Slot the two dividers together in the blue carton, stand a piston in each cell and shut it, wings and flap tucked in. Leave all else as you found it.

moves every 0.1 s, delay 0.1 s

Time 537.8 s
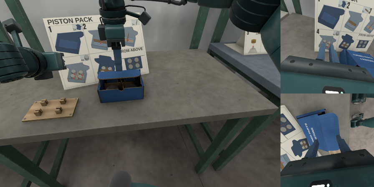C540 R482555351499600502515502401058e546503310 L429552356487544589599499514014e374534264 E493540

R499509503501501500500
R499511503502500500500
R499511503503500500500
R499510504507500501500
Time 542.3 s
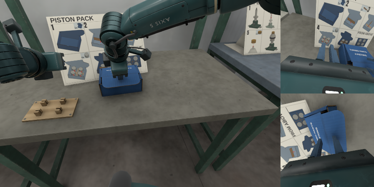C540 R480569361491585552517552416033e551496306 L429553356487544589599499514014e374534264 E493540

hold
hold
hold
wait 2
L502502504499502498497
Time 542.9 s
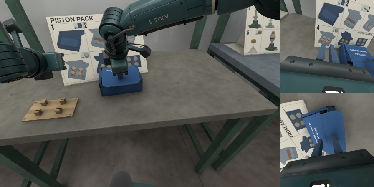C540 R480569361491587548518548414030e551498307 L429553356487544589599499514014e374534264 E493540

L505504509497503496500
L508507515493505494500
L512509520490507492500
L513510523490508490497
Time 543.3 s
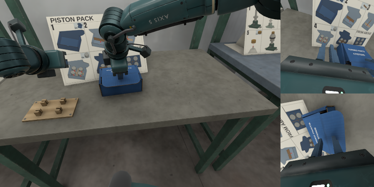C540 R480568361491587548518549414030e551498307 L431554359494549587599495510011e375534265 E493540

L514510524489508490500e510495515
L514509524489508490497
L515508524489508490500
L514510524489508489500
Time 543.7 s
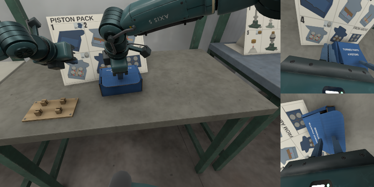C540 R480568361491587548518549414030e551498307 L437558370512562577598481500000e379532272 E493540

L514510523489508489500
L515509523490508490500
L517509522490508491500
L519508519492507493500
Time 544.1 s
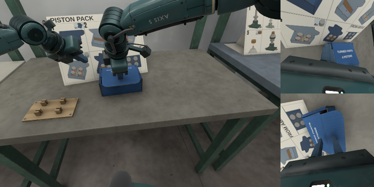C540 R480568361491587548518549414030e551498307 L443563380531571563593465493000e387535282 E493540

L522507516494505494500
L525507514495503496500
L528506513496502497500
L529506513497502497500
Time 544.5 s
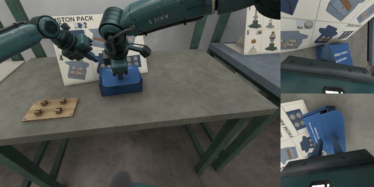C540 R480568361491587548518548414030e551498307 L453566388543574552589455490000e398538292 E493540

L528506513498502497500
L527506512498502497500
Re500500500 L524505510498501498500e526499512
L518504508498501499500e522499509
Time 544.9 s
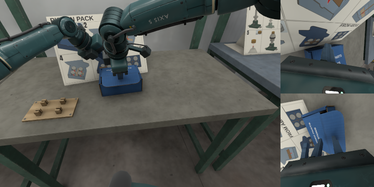C540 R480568361491587548518548414030e551498307 L466569394548574547586451489000e411539299 E493540

L512502505499501499500e514499505
L506502503
L501500501
hold
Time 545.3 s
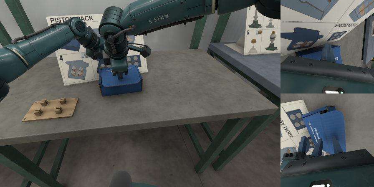C540 R480568361491587548518549414030e551497307 L472570396550574545585449489000e417539302 E493540

hold
L500502500
L500504501
L500507501
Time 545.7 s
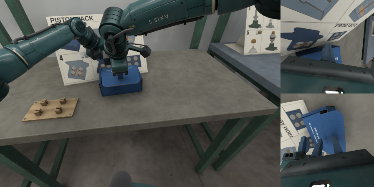C540 R480568361491587548518549414030e551497307 L472570396550574545585449489000e417539301 E493540

L500510500
L500512500
L500511500
L501508500
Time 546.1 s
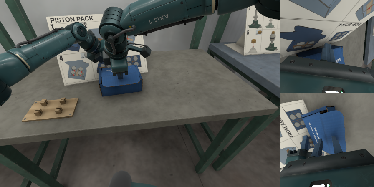C540 R480568361491587548518549414030e551497307 L472574396550574545585449489000e417541302 E493540

L500505500500501500500
R500501498 L500503498499502500500
R501501496 L501501495499503499500
R502500493 L502501491500506499500
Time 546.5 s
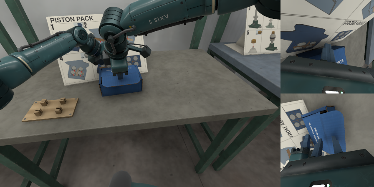C540 R480569360491587548518548414030e551497307 L472577396551574544585449488000e417543301 E493540

R502499490 L502501488500508499500
R503499488499500500500 L503501486499509498500
R503498487 L504501485499510498500
R503495488497500499500 L504501486500510498500
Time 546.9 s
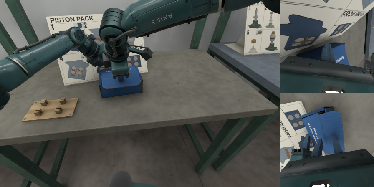C540 R481568356491588547518548414030e553496306 L473577391557573538582447479000e415544300 E493540

R502493490495500499500 L504501487501510498500
R501489493492500499500 L504502487501510498500
R501486494490500498528 L505502487500509498500
R502485494488500497500 L505502487501509498500
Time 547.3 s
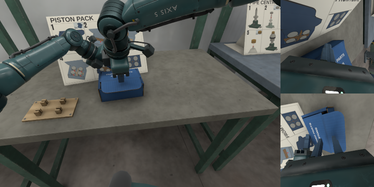C540 R482565352492591541519541411030e555495305 L474577386564571530576445466000e412547299 E493540

R502485492487500497500 L505502486501510498500
R502484490486500497500 L504502486501509498500
R502484489485499497500 L504503486501507498500
R502485488485499498500e492502501 L503502487501504499500e491501495
